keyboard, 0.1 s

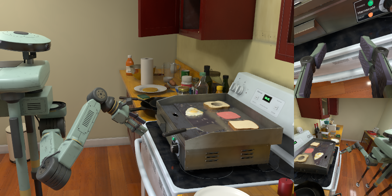R -23 501 1308, 77 60 19, 0 31 -95, 60. Base. Camera 627, 0 27 96, 100 0 0

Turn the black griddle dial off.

> d12 f6 s18 i1 l3
